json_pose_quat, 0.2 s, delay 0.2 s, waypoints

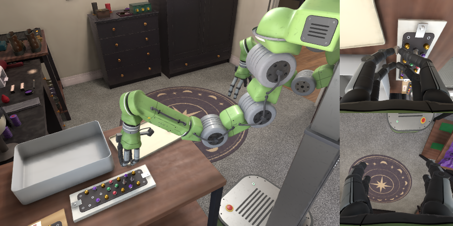R 362 -141 61, 0 0 -100, 0 100 0, 126, tips 18 -74 147, 18 74 147, -18 74 147, -18 -74 147. L 343 609 69, 6 24 -97, -97 24 0, 7, tips 19 12 147, 18 -11 147, -18 -6 146, -18 6 146. Base. Camera -209 836 705, 63 -51 -59, -65 -76 -4
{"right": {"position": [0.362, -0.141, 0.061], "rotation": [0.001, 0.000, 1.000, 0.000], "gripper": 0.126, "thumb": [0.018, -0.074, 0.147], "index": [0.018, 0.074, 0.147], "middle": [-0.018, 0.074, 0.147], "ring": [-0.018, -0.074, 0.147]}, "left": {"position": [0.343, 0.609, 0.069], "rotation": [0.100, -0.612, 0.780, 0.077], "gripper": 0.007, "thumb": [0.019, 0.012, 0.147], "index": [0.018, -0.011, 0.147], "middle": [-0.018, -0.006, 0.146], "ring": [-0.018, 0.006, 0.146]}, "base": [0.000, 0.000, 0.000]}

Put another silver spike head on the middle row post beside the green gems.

{"left": {"position": [0.327, 0.694, 0.070], "rotation": [0.103, -0.612, 0.780, 0.082], "gripper": 0.000, "thumb": [0.019, 0.005, 0.144], "index": [0.018, -0.001, 0.143], "middle": [-0.018, 0.000, 0.143], "ring": [-0.018, -0.001, 0.143]}}
